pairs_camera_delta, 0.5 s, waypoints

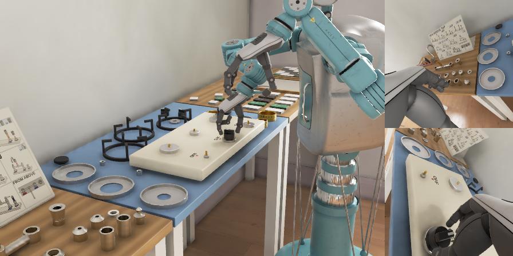R 128 9 1633, 2 94 33, -96 10 -25, 28, tips 15 17 124, 15 77 125, 6 43 74. L 145 -101 1160, 1 94 33, 97 -9 22, 96, tips 15 12 123, 21 -106 124, 4 -106 125. Base. Camera 628, -2 -95 -33

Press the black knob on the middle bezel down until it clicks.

R: position x=+0 y=+12 z=+4 rotation rx=-0.1 ry=+0.0 rz=+0.1 grip=-4 thumb thumb_x=+0 thumb_y=+4 thumb_z=+0 index index_x=+0 index_y=-5 index_z=+0 middle middle_x=+0 middle_y=+0 middle_z=+0 | L: position x=+0 y=+0 z=+0 | base forward=+0 left=+0 turn_left=+0.0
